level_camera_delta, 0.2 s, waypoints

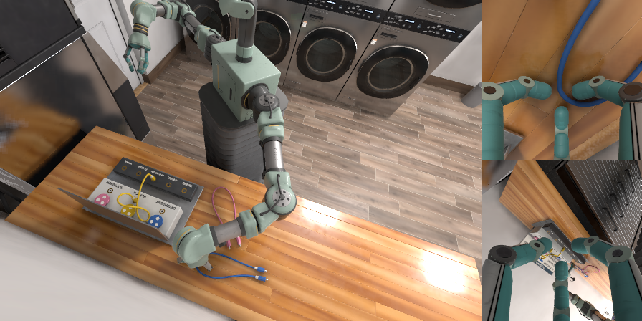R -423 653 874, -13 69 -71, 98 20 2, 29, tips 0 -22 147, 19 11 146, -20 11 147. L -87 864 116, 1 100 0, 74 0 -68, 28, tips 0 22 132, 19 -11 132, -19 -11 133. Base. Camera 866, 7 85 53, 100 -8 0

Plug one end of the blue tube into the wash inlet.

R500500500500500500499t500500500i500500500m500500500 L495500489499462500501t500500501i500500500m500500500 B500500500
